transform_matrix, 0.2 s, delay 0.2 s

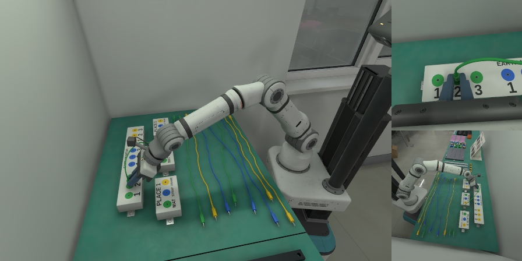R 750 366 864, 64 19 -75, 28 -96 0, 11. Base. Camera 471 822 1424, 9 -81 -59, -99 -10 -1
matrix: 0.717 0.279 0.639 0.750 0.208 -0.960 0.187 0.366 0.666 -0.001 -0.746 0.864; gripper: 0.011
base: 0.000 0.000 0.000

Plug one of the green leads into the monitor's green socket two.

matrix: 0.718 0.278 0.638 0.750 0.207 -0.960 0.186 0.364 0.664 -0.001 -0.748 0.864; gripper: 0.026
